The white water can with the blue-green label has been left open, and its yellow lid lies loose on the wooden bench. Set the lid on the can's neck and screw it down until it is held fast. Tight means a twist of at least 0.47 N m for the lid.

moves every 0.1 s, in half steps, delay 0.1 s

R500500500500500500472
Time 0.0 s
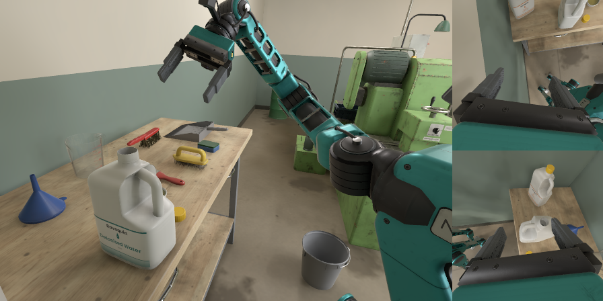C524 R479522372455568442411469533094e552537424 L524506269456589509554518582094e602482221

R497512504502496504500
R495532512507490508500
R493554520511484512500
R490574524514480517500
R486588528520478516500
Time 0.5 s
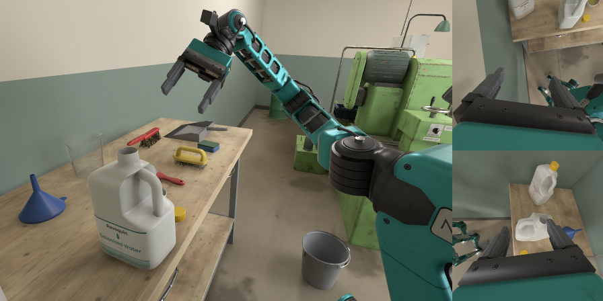C524 R477534376455568442411459521068e557541425 L524506269456589509554518582094e602482221

R486598533526476511500
R487606534533474502500
R488606536539474497500
R489606538542474493500
R489606538541472491500
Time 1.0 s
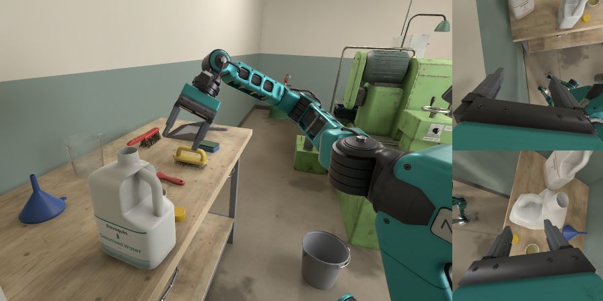C524 R473563386467584457411456484066e559543426 L524506269456589509554518582094e602482221

R489606538538470491500
R491604537538468491500
R491604537537468489500e461504496
R492604536535468485500
R493596529533470485500
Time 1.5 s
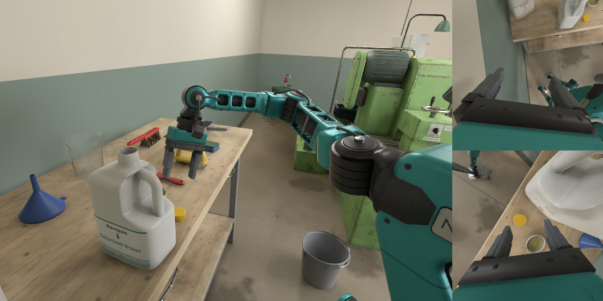C524 R471592396486597482419478445066e549542424 L524506269456589509554518582094e602482221

R497584520528472485500
R500564512523476488500
R502544508518482490500
R502524504510488493500
R501508502505494497500
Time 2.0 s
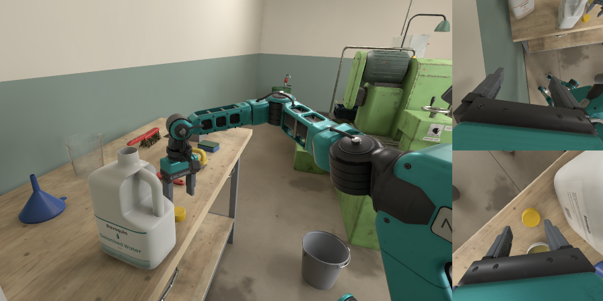C524 R470608399499600499430498428066e541543422 L524506269456589509554518582094e602482220

hold
R500498500500500500500
hold
hold
hold
R496518493
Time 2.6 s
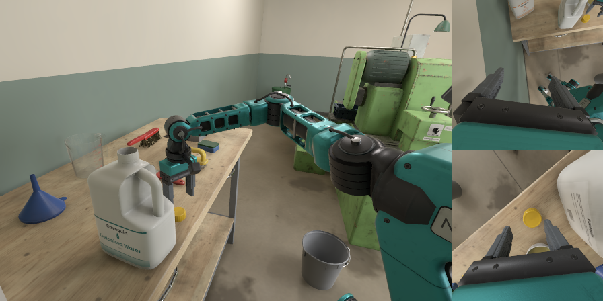C524 R470608400500600500432500427066e540543422 L524506269456589509554518582094e602482220

R492538486
R492546489
R494544494
R499536498
R500524500
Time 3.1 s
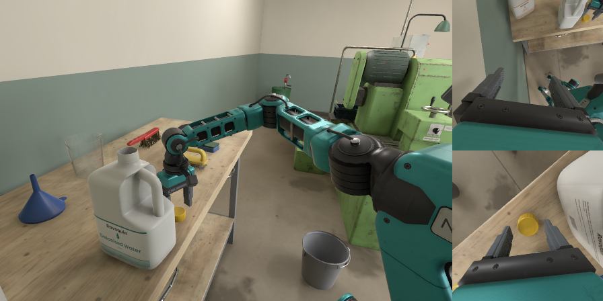C524 R469617397500600500432500427066e536544421 L524506269456589509554518582094e602482220

hold
R502502499
R502500499500500500460
R500500500500500500460
R500500500500500500460
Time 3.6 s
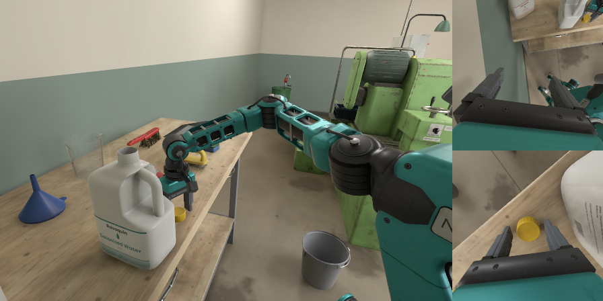C524 R469620397500600500432500427066e536544421 L524506269456589509554518582094e602482220

R500500500500500500460
R500500500500500500460
R500500500500500500490
R500500500500500500490
R500500500500500500490
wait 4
R500480500
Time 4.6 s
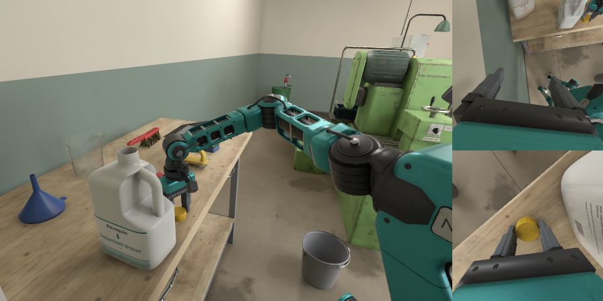C524 R469620397500600500432500427047e536544421 L524506269456589509554518582094e602482220

R500458500
R501436502500498500500
R501420502500494500500e515504506
R505408504500490500500e511502503
R506402506500488500500e508500502
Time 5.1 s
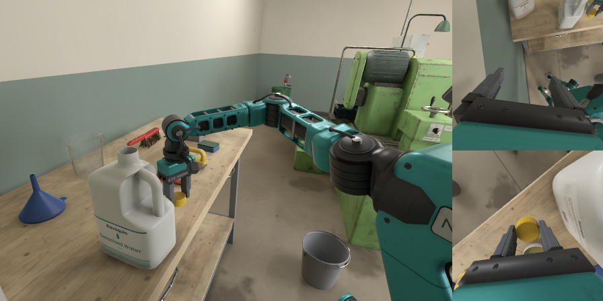C524 R469601398499600500435499424047e539544422 L524506269456589509554518582094e602482221

R507400508501490497500
R505398509499490498500
R507400508500488500500
R506404506502488499500
R501426502502492499500
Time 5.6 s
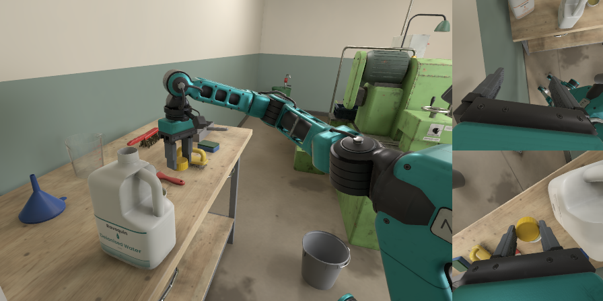C524 R471573400500600500443500418047e537544421 L524506269456589509554518582094e602482221

R497448499500494500500e482492492
R497458499500494500500e492472493
R499460498e496462493
R496458493500496500500e495460491
R488456486500494500500e486462487
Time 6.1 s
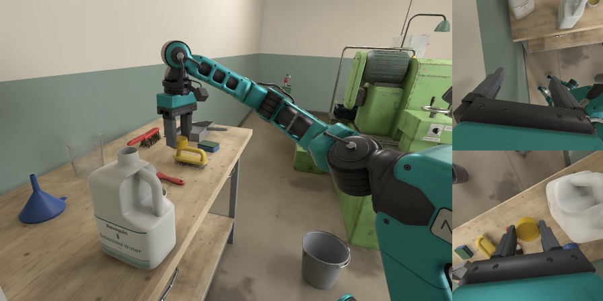C524 R471560399500600500447500415047e534537419 L524506269456589509554518582094e602482221

R482456480500494500500e483454482
R481456478500494500500e489444479
R474458469498492501500e490424469
R460464451498492501500e488406452
R447472436501490502500e471416438
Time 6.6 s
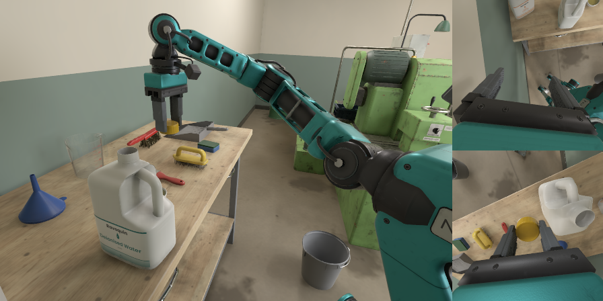C524 R464549391501600500453500412047e530518411 L524506269456589509554518582094e602482221

R439486426501488502500e456442435
R438498427498488501500
R444504435498490501500
R455504447498490501500
R468502463499492503500
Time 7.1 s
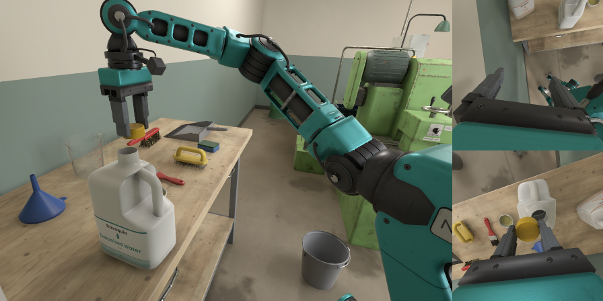C524 R449547372501600500463500407047e517508393 L524506269456589509554518582094e602482221

R479502477499494503500
R491502491
hold
hold
hold
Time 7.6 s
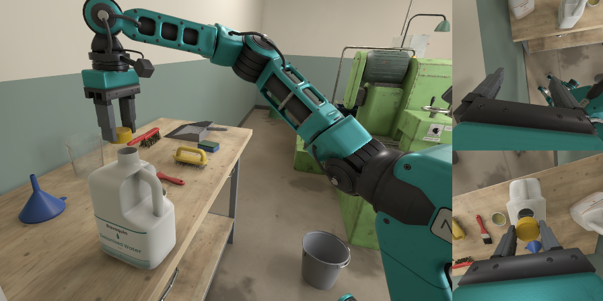C524 R446548369500600500466500406047e515507390 L524506269456589509554518582094e602482221

R500500500
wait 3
R504502498
R508506498
R508506498
R508506498
R507508496
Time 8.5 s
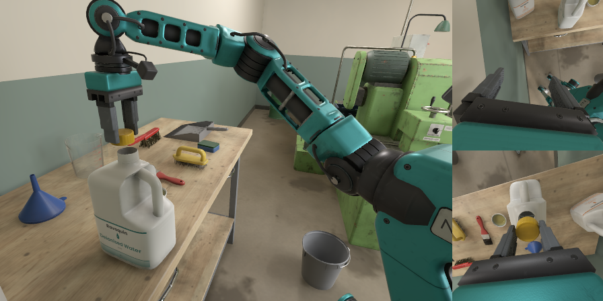C524 R447549369500600500466500406047e516507392 L524506269456589509554518582094e602482221

R507508496
R505508497
R505508497
R504508498
R503508501
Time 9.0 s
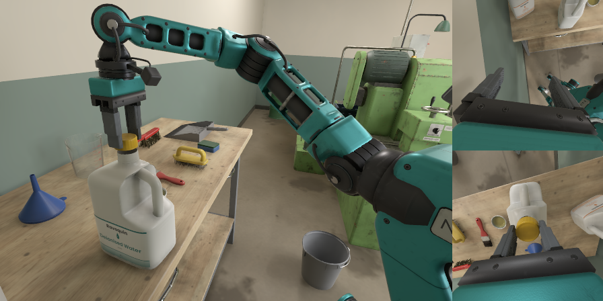C524 R449551368500600500466500406047e517508394 L524506269456589509554518582094e602482221

R503510501
R500510500
R500510500
R500512500
R500510500
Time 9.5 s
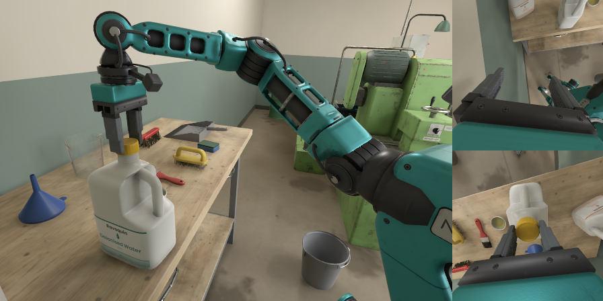C524 R449554368500600500466500406047e517509395 L524506269456589509554518582094e602482221

R500510500
R500510500
R500510500
R500510500
R500510500
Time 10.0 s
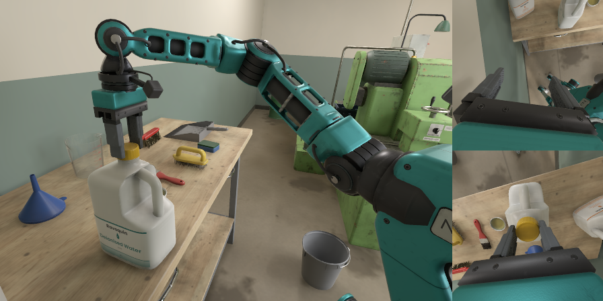C524 R449557368500600500466500406047e517510396 L524506269456589509554518582094e602482221

hold
hold
R500504500500520500500
R500506500500548500500
R500506500500578500500
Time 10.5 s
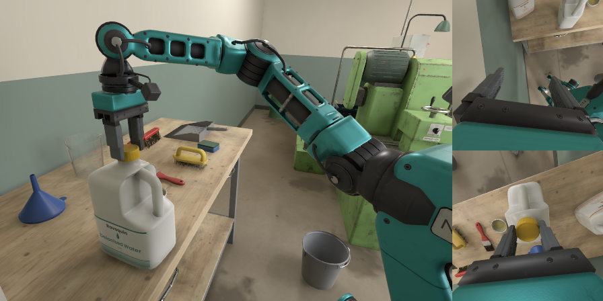C524 R449557368500600500456500410047e517510396 L524506269456589509554518582094e602482221

R500506500499602498500
R500506500499614498500
R500506500500616500500
R501506502499614498500
R503506501499614498500
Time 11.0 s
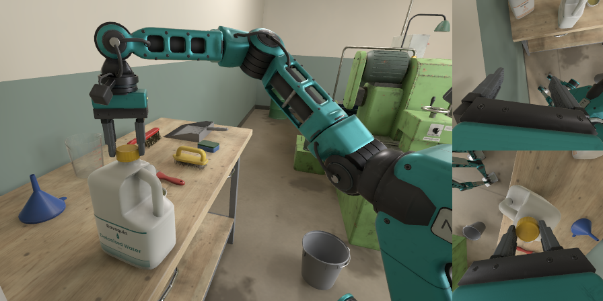C524 R449557368500600500400500498047e519504392 L524506269456589509554518582094e602482221

R503506501500616500500
R503506501499616498500e505486488
R503506501499616498500e501496497
R504506500499616498500e502498499
R504506500499616498500e501502502
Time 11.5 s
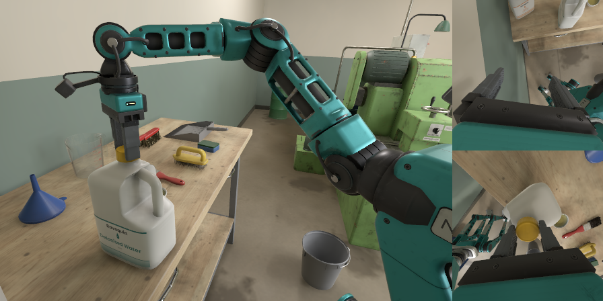C524 R449558368500600500443499582047e520501389 L524506269456589509554518582094e602482221

R504506500499614498500e501502502
R504506498497614499500e501502502
R502508499497616499500e498504505
R502512499497616499500e499502503
R500516500497616499500e500504504
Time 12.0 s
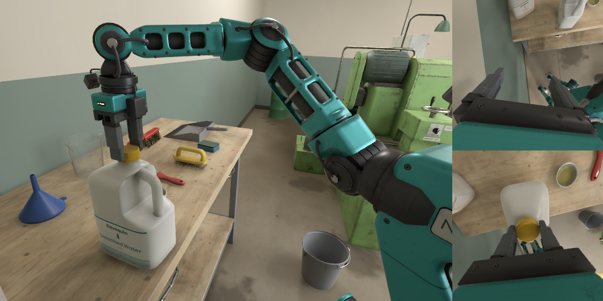C524 R449558368500600501556499583047e520501388 L524506269456589509554518582094e602482221

R500520500497616499500e501506506
R500524500498614501500e500504504
R500524500498610501500e500508509
R500524500497604499500e500502504
R498524501497592499500e497504504
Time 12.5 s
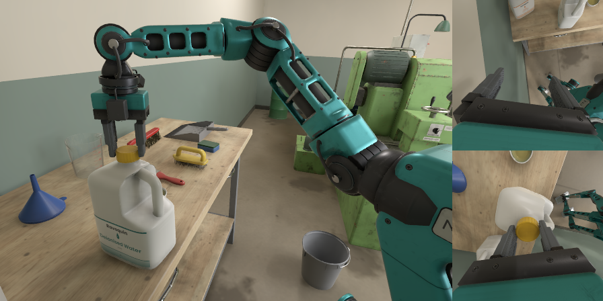C524 R449558368499600501600501503047e520501388 L525506269456589509554518582094e602482221

R498524501499578498500e497506504
R498524501499550498500e497506504
R499522503499522498500e497504504
hold
hold
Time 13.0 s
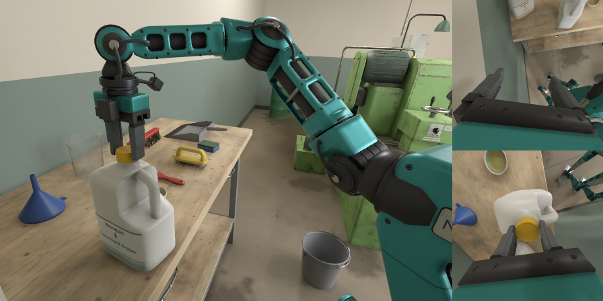C524 R449558368499600500592501460047e520500388 L525506269456589509554518582094e602482221

R501510502499502498500
R500502500499500498510
R500500500
R502498499499500498500
R502498499
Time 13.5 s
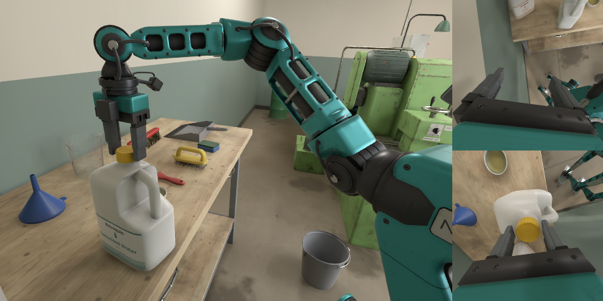C524 R449558368500600500592500461057e520500388 L524506269456589509554518582094e602482221

hold
hold
R500486500500500500517
R500470500501500502500e503498501
R500460500503496510500e510498510
R499460503507494517500e522494515
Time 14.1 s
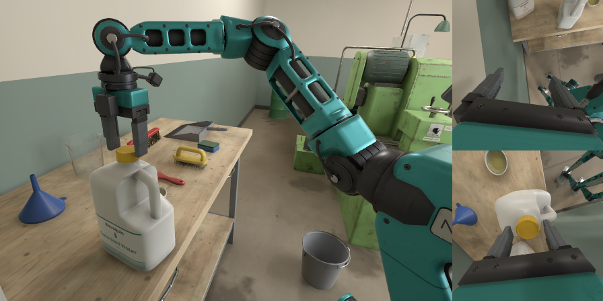C524 R449555368499600500592501461068e520500388 L524506269456589509554518582094e602482221

R501462502509490525500
R504462500510488531500
R512466498511486533500e551500539
R519470497511486533500e548510547
R521474497511486533500e553508539
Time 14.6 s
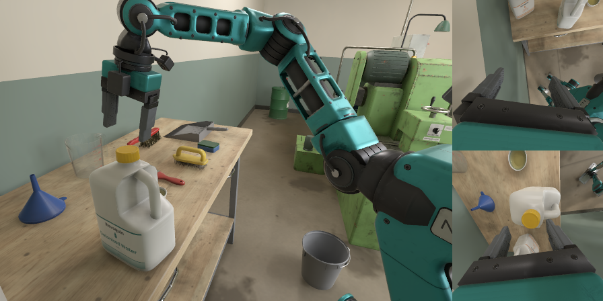C524 R451544368472596508592529473074e534499398 L524506269456589509554518582094e602482221

R526480497513486532500e557504533
R531482494513486532500
R531484494511486533500
R531486494511488533500
R528486494510488531500
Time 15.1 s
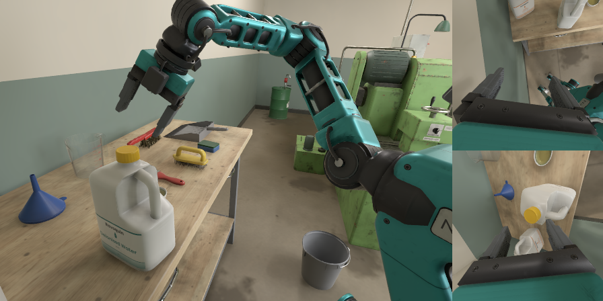C524 R459538367441580512580560489074e550501406 L524506269456589509554518582094e602482221

R524488494510488527500e534528529
R517492498506492519500e514536531
R507498501503496510500e503524519
R502500499
hold
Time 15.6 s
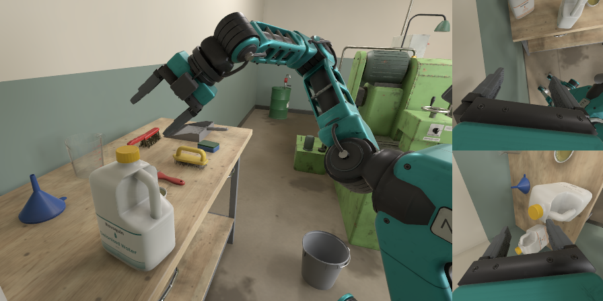C524 R464536366427567511567574499074e555507412 L524506269456589509554518582094e602482221

R500498500500500500500
hold
R500500500
hold
hold
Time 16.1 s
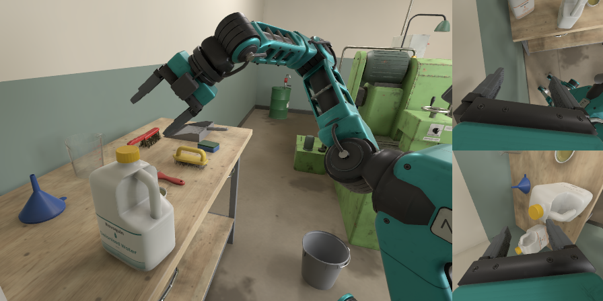C524 R464536366427567511567574499074e555507412 L524506269456589509554518582094e602482221

hold
hold
hold
hold
hold
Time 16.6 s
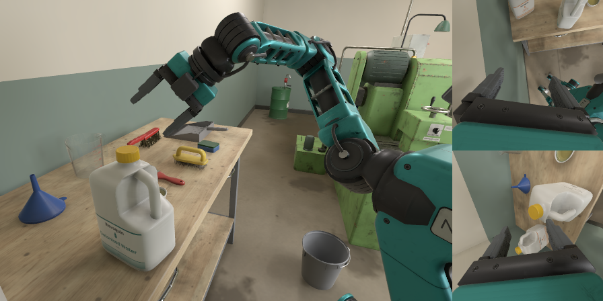C524 R464536365427567511567574499074e555507412 L524506269456589509554518582094e602482221

done
